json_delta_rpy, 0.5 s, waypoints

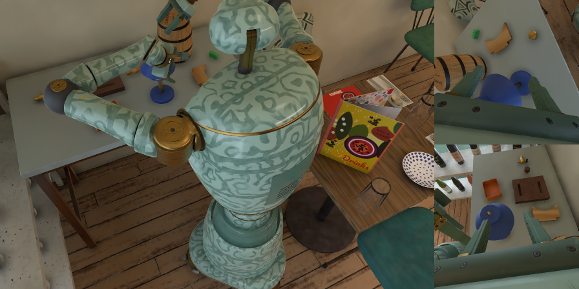R 563 -48 1108, 19 71 -68, 98 -19 8, 60. L 440 0 1016, 25 -54 -81, -45 67 -59, 82. Base. Camera -384 491 1850, 45 -38 -81, -63 -78 2

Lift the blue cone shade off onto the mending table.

{"right": {"position": {"x": 0.2, "y": 0.4, "z": -0.1}}, "left": {"position": {"x": 43.5, "y": 41.9, "z": 41.0}, "rotation": {"roll": -12.8, "pitch": 29.5, "yaw": 24.0}}, "base": {"forward": 0.2, "left": -0.1, "turn_left": 0.0}}
